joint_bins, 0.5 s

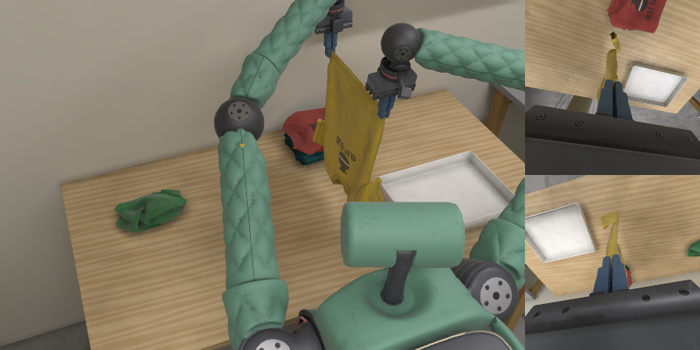R joints 137 57 -97 122 124 -101 67, 535 -250 498, 9 0 -100, 0 100 0, 3. L joints 113 -8 -84 44 109 -110 -123, 846 -250 497, -9 0 -100, 0 -100 0, 3. Torso joints 589. Base. Camera -457 446 1389, 68 -25 -68, -36 -93 -1

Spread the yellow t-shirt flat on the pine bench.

128 128 128 129 129 128 129 1 128 127 128 125 127 128 126 1 128 128 128 128
